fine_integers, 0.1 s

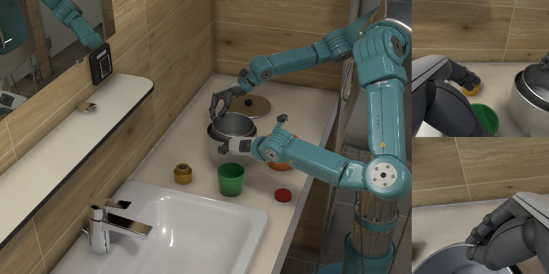R 539 126 1016, -2 71 -70, 96 -17 -20, 0, tips 15 39 124, 23 50 125, 5 55 125. L 349 302 1057, 25 -67 -70, -94 -34 -1, 96, tips 15 12 123, 21 -106 124, 4 -106 125. Base. Camera -221 1474 1960, 43 -72 -55, -87 -50 -3
53893,12593,101634,-19220,-14858,-5961,0,1491,3892,12411,2330,4998,12490,467,5511,12489,34870,30211,105655,20840,-14680,8818,9600,1518,1199,12310,2120,-10567,12424,407,-10620,12530,0,0,0

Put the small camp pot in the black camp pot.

53897,12596,101737,-19191,-14875,-6015,14,1497,3839,12397,2230,5198,12490,468,5586,12466,34860,30213,105673,20839,-14680,8816,9600,1513,1192,12312,2123,-10561,12426,406,-10614,12531,-17,-1,0
